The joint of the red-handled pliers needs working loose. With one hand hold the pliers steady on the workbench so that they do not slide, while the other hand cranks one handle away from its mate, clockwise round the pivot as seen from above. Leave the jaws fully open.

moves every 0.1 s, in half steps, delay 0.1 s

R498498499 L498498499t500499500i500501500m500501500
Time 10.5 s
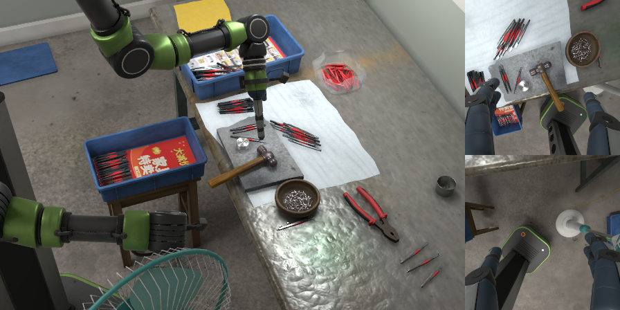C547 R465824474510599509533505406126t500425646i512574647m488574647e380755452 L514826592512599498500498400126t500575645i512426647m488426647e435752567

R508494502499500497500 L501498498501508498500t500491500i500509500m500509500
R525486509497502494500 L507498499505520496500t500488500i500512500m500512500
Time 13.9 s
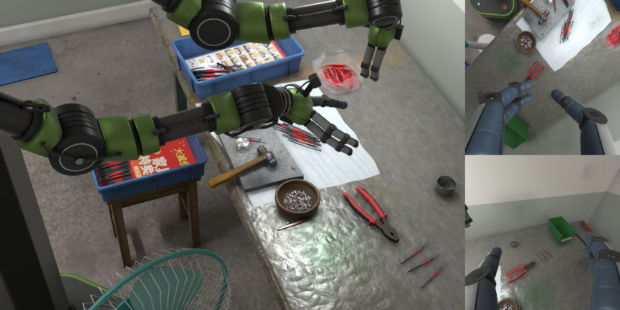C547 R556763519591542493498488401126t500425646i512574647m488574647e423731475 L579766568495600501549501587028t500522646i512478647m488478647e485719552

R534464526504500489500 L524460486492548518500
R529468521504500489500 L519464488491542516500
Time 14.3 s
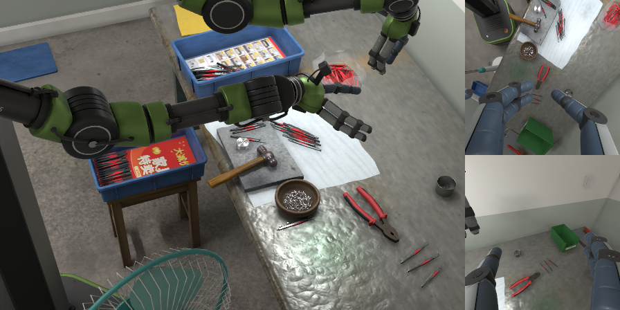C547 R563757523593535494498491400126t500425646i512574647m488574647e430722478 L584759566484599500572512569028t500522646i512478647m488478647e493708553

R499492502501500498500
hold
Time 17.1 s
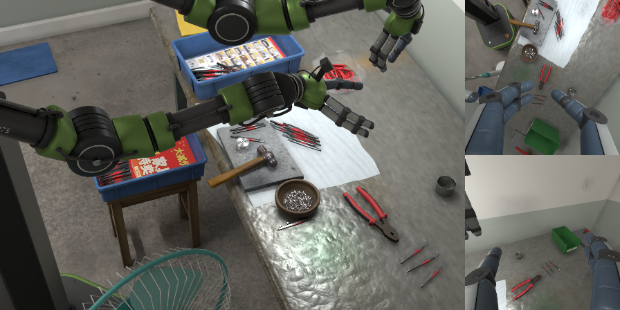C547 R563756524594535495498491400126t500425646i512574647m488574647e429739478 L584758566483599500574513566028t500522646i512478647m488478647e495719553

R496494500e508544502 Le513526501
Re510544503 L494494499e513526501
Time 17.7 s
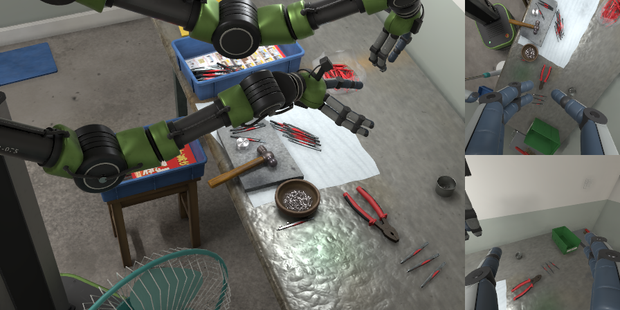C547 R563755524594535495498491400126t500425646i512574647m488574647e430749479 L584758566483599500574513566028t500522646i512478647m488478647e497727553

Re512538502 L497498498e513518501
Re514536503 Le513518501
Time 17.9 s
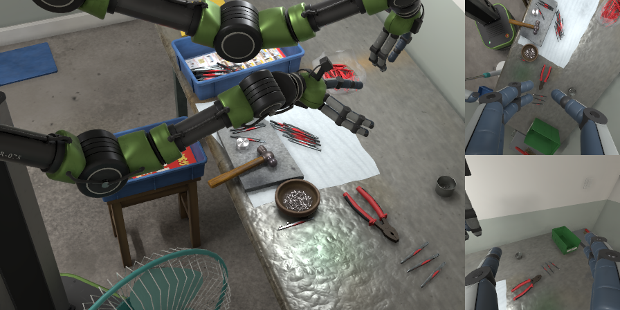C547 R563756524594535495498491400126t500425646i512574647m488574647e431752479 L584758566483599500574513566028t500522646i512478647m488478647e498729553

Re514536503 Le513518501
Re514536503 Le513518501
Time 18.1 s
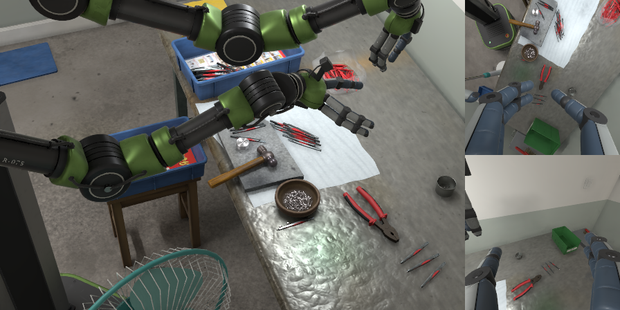C547 R563756524594535495498491400126t500425646i512574647m488574647e432756479 L584758566483599500574513566028t500522646i512478647m488478647e499731553

Re514536503 Le513516501
Re516534504 Le512516502
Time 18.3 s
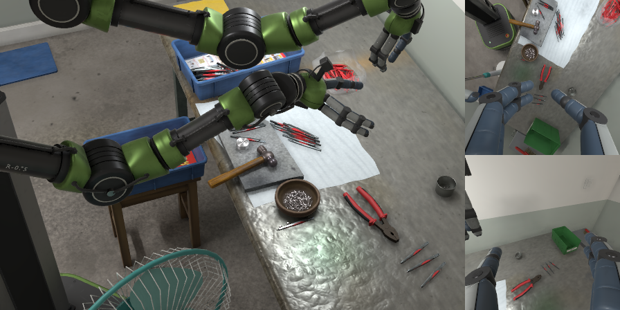C547 R563756524594535495498491400126t500425646i512574647m488574647e432759480 L584758565483599500574513566028t500522646i512478647m488478647e500733553

Re516534504 Le512514502
Re516534504 L496498500e511514501
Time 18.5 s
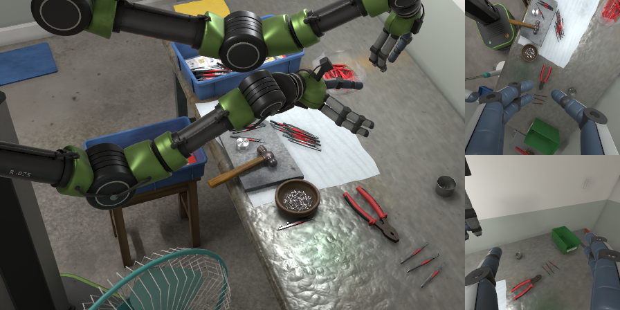C547 R563755524594535494497491400126t500425646i512574647m488574647e434764480 L584758565483599500574513566028t500522646i512478647m488478647e501736553

Re516532504 Le511512501
R497498498e516530504 Le511512501
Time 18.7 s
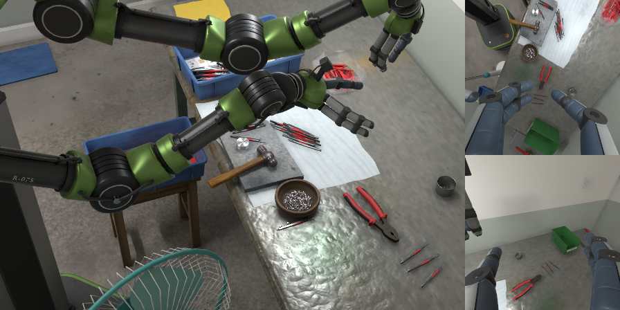C547 R563756524594535495498491400126t500425646i512574647m488574647e435766480 L584758565483599500574513566028t500522646i512478647m488478647e501737553

Re516530504 Le511510501
Re516530504 Le509510500
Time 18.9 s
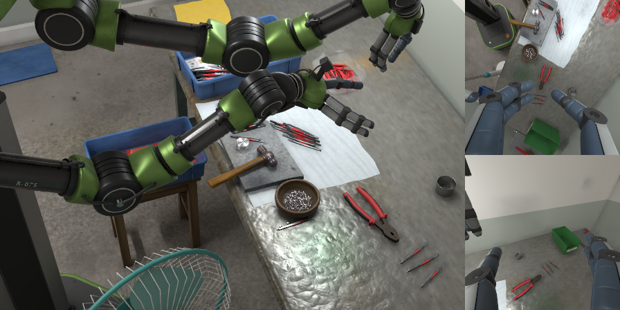C547 R563756524594535494497491400126t500425646i512574647m488574647e436770481 L584758566483599500574513566028t500522646i512478647m488478647e502740553

Re516526504 Le509508500
Re514522503 Le506506501
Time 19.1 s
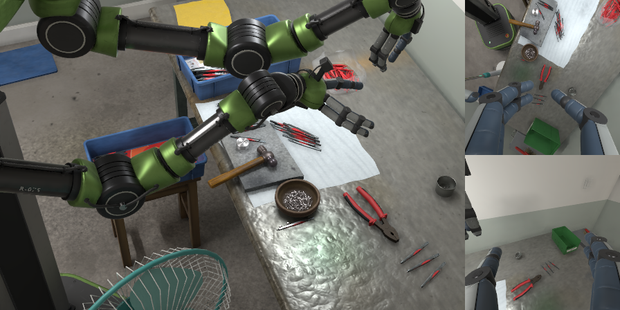C547 R563756524594535494497491400126t500425646i512574647m488574647e437773482 L584758566483599500574513566028t500522646i512478647m488478647e503741553

Re511518504 Le506502501
Re510516503 Le504500500
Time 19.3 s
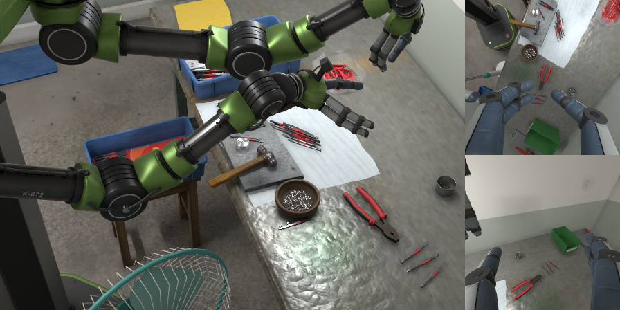C547 R563756524594535495497491400126t500425646i512574647m488574647e438774482 L584758566483599500574513566028t500522646i512478647m488478647e504742553

Re510512503 L494500499e503500502
R496498500e508510502 Le503500502
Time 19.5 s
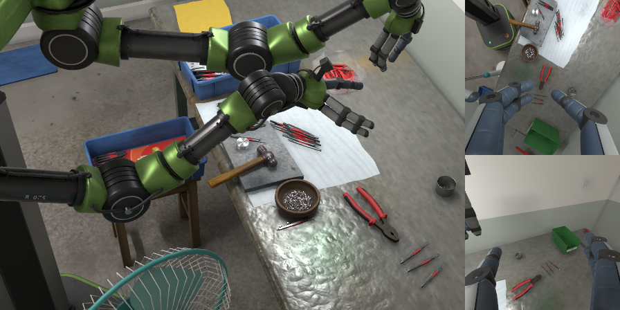C547 R563756524594535494497491400126t500425646i512574647m488574647e439776482 L584758566483599500574513566028t500522646i512478647m488478647e504742553

Re506508501 Le504500500
hold
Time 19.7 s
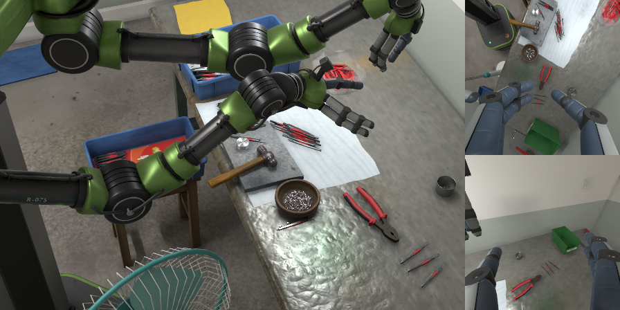C547 R563756524594535494497491400126t500425646i512574647m488574647e439777482 L584758566483599500574513566028t500522646i512478647m488478647e504743553

Re506506501 Le502496501
R497498498
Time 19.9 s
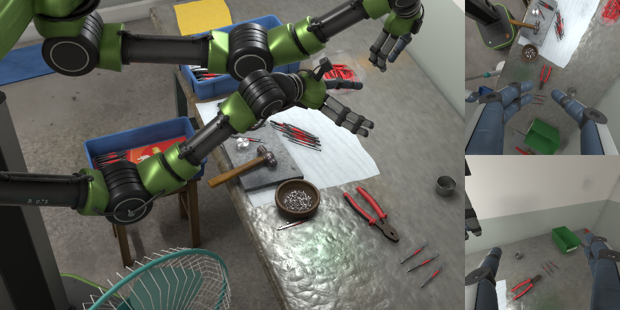C547 R563756524594535494498491400126t500425646i512574647m488574647e440777483 L584758566483599500574513566028t500522646i512478647m488478647e504743553

hold
hold
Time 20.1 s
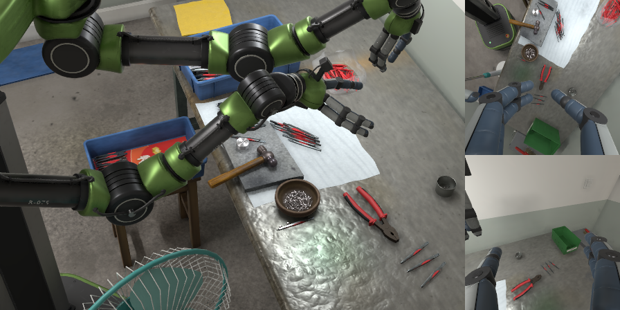C547 R563756524594535494497491400126t500425646i512574647m488574647e440778483 L584758566483599500574513566028t500522646i512478647m488478647e504743553

hold
hold
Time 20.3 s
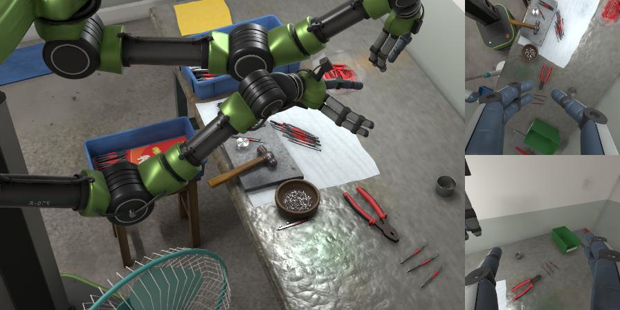C547 R563756524594535494497491400126t500425646i512574647m488574647e440778483 L584758566483599500574513566028t500522646i512478647m488478647e504743553

L496500500
R496504500 L497504498
R497512498e503510499 L497512498e502506501
R497522498e503520499 L497520498e502514501
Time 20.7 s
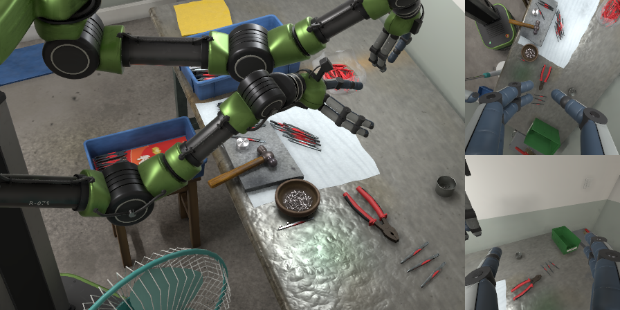C547 R563756524594535494497491400126t500425646i512574647m488574647e440779483 L584759566483599500574513566028t500522646i512478647m488478647e504744553

R497530498e503530499 L496530500e502524501
R497536498e503536499 L496536500e502532501
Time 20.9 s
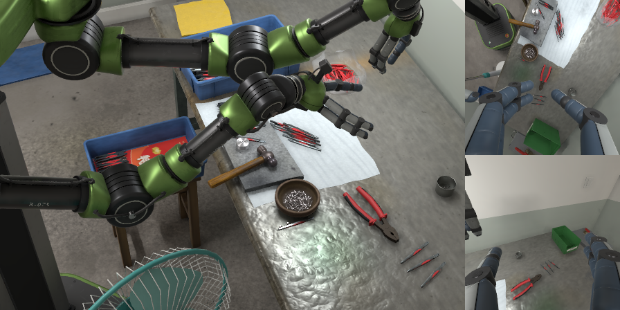C547 R563758524594535494497491400126t500425646i512574647m488574647e440781483 L584761565483599500574513566028t500522646i512478647m488478647e504746553

R496544500e502544501 L496546500e501542503
R496554500e500552500 L496554500e500550500
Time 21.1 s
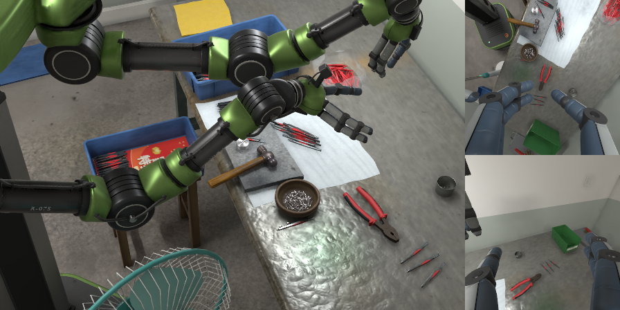C547 R563762524594535494497491400126t500425646i512574647m488574647e440785482 L584764566483599500574513566028t500522646i512478647m488478647e504750553

R496560500e500556500 L496562500e500556500
R497562498e499556497 L496562500e500556500
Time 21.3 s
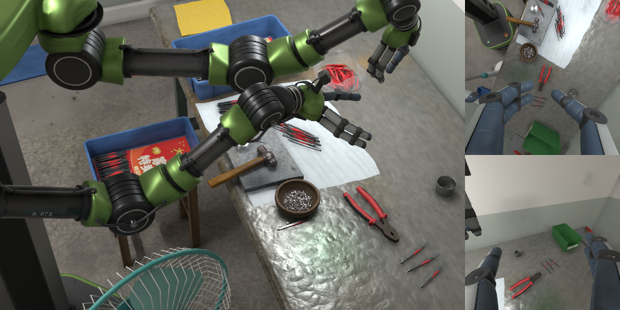C547 R563766524594535494497491400126t500425646i512574647m488574647e440790483 L584769566483599500574513566028t500522646i512478647m488478647e504755553

R497558498e501554498 L497558498e500552500
R497556498e501552498 L497554498e500550500
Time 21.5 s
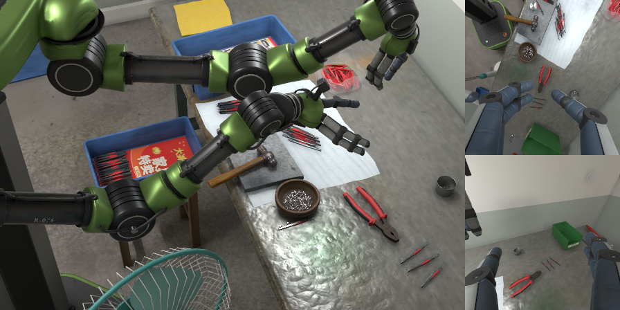C547 R563772524594535494498491400126t500425646i512574647m488574647e440795482 L584775566483599500574513566028t500522646i512478647m488478647e504760553

R497552498e503550499 L495552497e500548500
R496552500e503550499 L494552499e500548500
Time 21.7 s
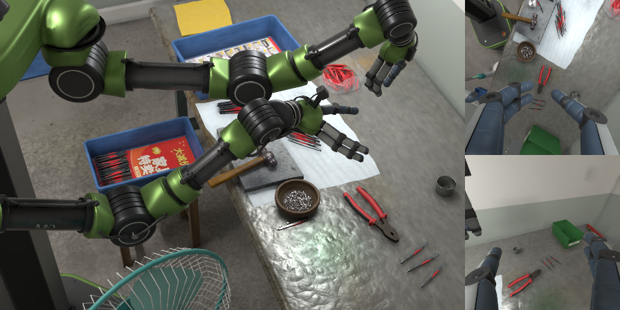C547 R563777524594535494497491400126t500425646i512574647m488574647e440799482 L584779566483599500574513566028t500522646i512478647m488478647e504765553

R497550501e503548499 L496548500e502546501
R497552501e503550499 L496550500e502546501
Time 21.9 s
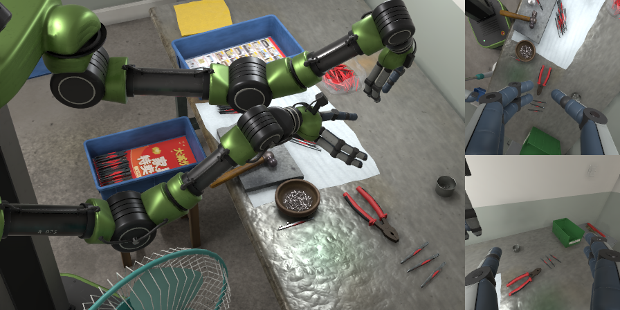C547 R563780524594535494497491400126t500425646i512574647m488574647e440801482 L584782565483599500574513566028t500522646i512478647m488478647e504767553

R498552499e503552499 L496552500e502548501
R497554498e503554499 L496556500e500552500
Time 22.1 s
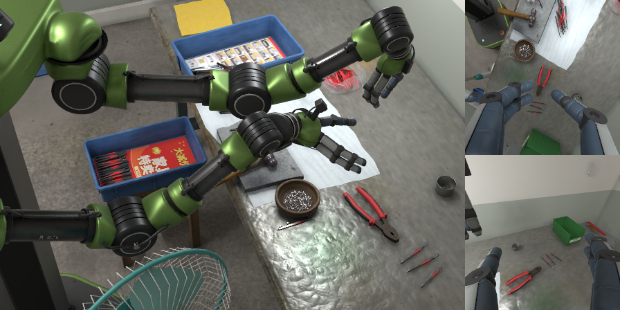C547 R563786524594535494497491400126t500425646i512574647m488574647e440808482 L584788566483599500574513566028t500522646i512478647m488478647e504773553

R497552498e503554499 L497554498e502550501
R497554498e503554499 L497554498e502550501
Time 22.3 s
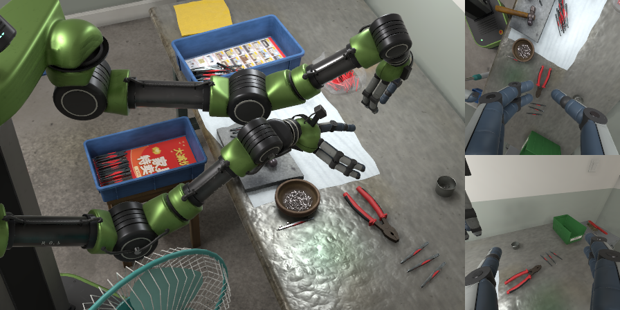C547 R563790524594535494497491400126t500425646i512574647m488574647e440813482 L584793566483599500574513566028t500522646i512478647m488478647e504778553

R497556498e501556498 L497554498e500552500
R497554498e501554498 L496554500e500552500
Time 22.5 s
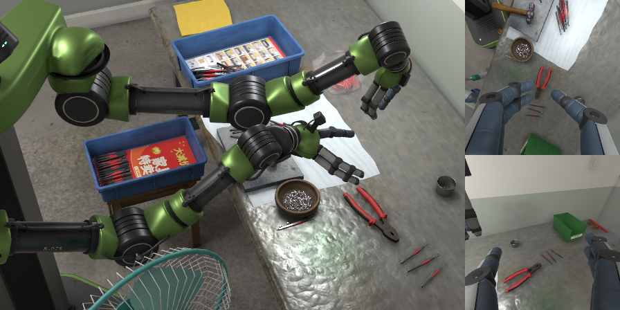C547 R563795524594535494497491400126t500425646i512574647m488574647e440818482 L584797566483599500574513566028t500522646i512478647m488478647e504783553

R497552498e503552499 L496552500e502550501
R497554501e502552501 L496554500e502550501
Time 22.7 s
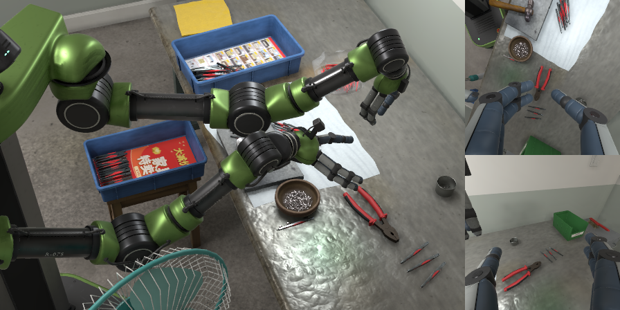C547 R563800524594535494497491400126t500425646i512574647m488574647e440822482 L584802565483599500574513566028t500522646i512478647m488478647e504788553

R497556501e500554500 L496556500e500552500
R497556501e500554500 L496554500e500552500
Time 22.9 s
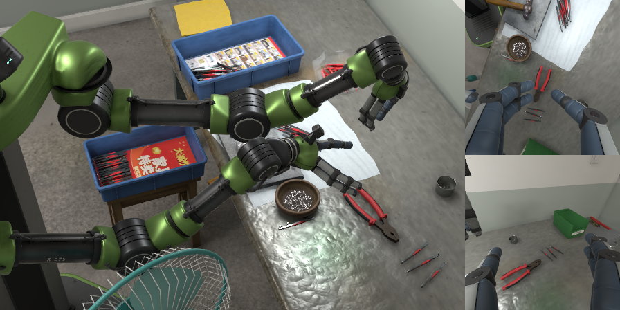C547 R563804524594535494497491400126t500425646i512574647m488574647e440827482 L584807566483599500574513566028t500522646i512478647m488478647e504792553

R497552498e503552499 L497552498e500550500
R497552498e503554499 L497552498e500550500
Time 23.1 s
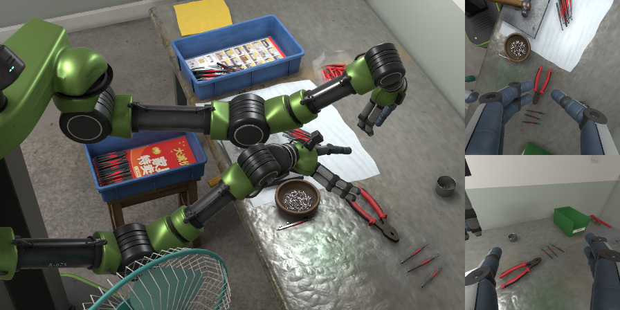C547 R563809524594535494497491400126t500425646i512574647m488574647e440832482 L584812566483599500574513566028t500522646i512478647m488478647e504797553

R497554498e503554499 L497554498e500552500
R497556498e501556498 L496556500e500552500
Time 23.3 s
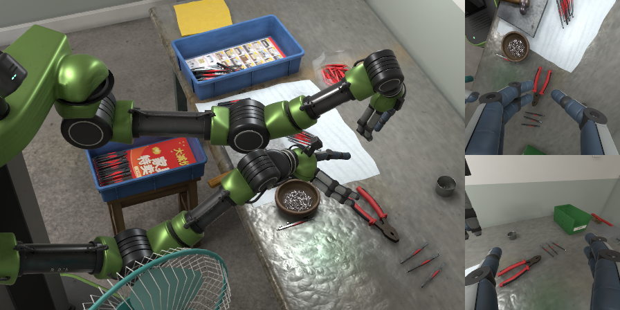C547 R563812524594535494497491400126t500425646i512574647m488574647e440834482 L584815566483599500574513566028t500522646i512478647m488478647e504799553

R498556499e500554500 L496556500e499552502
R497552501e502552501 L496552500e502548501
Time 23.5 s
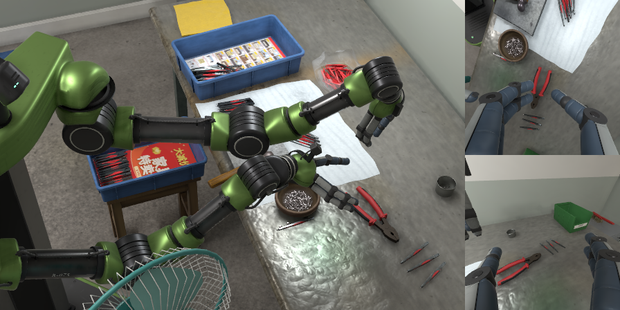C547 R563819524594535494497491400126t500425646i512574647m488574647e440841482 L584821565483599500574513566028t500522646i512478647m488478647e504807553

R497554501e502554501 L496552500e500550500
R496554500e502556501 L497554498e500552500
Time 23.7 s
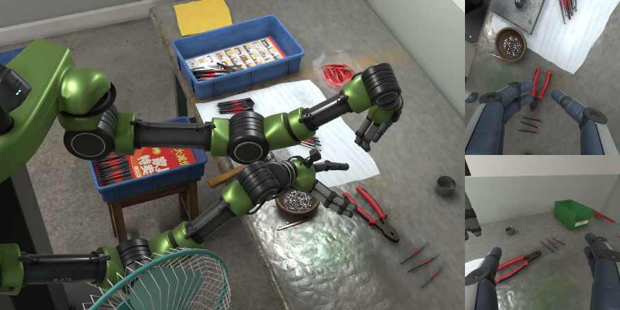C547 R563823524594535494497491400126t500425646i512574647m488574647e440846482 L584826566483599500574513566028t500522646i512478647m488478647e504811553

R497556498e501556498 L497556498e500554500
R497552498e501554498 L498554499e500550500
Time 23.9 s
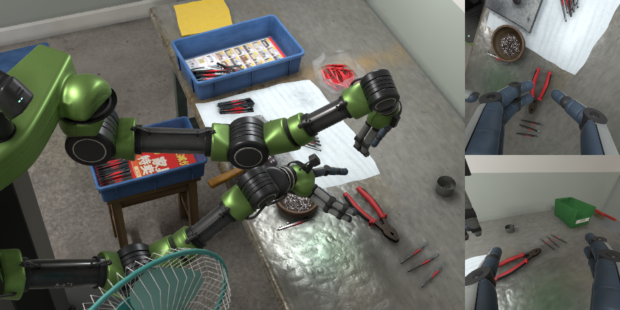C547 R563828524594535494497491400126t500425646i512574647m488574647e440851482 L584830566483599500574513566028t500522646i512478647m488478647e504816553

R498554499e501552498 L497554501e500550500
R498550499e503550499 L496550500e501548503
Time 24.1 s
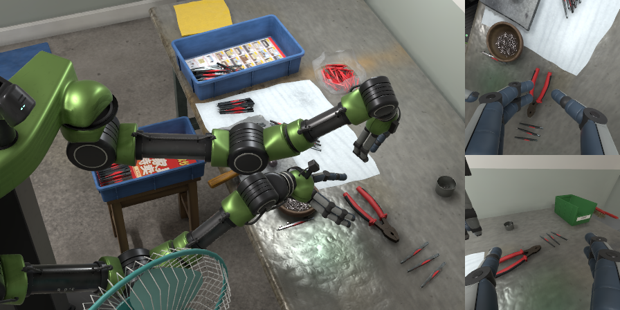C547 R563831524594535494497491400126t500425646i512574647m488574647e440853482 L584834565483599500574513566028t500522646i512478647m488478647e504818553

R498552499e503552499 L496552500e500550500
R497552498e503554499 L497552498e500550500
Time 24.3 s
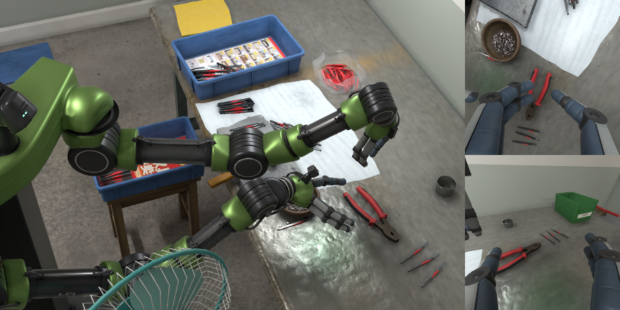C547 R563837524594535494497491400126t500425646i512574647m488574647e440859482 L584840566483599500574513566028t500522646i512478647m488478647e504825553

R497552498e503554499 L497550498e502550501
R497546498e504550500 L497544498e502544501
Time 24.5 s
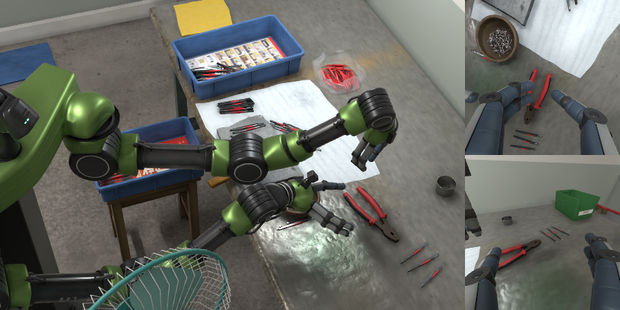C547 R563842524594535495498491400126t500425646i512574647m488574647e440864482 L584844566483599500574513566028t500522646i512478647m488478647e504830553

R497538501e504544500 L496538500e502538501
R497528501e503532502 L497528501
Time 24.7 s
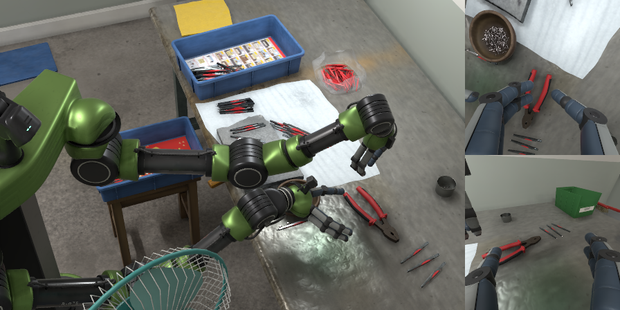C547 R563845524594535494497491400126t500425646i512574647m488574647e440866482 L584847565483599500574513566028t500522646i512478647m488478647e504832553

R497520501e502522501 L497520501
hold
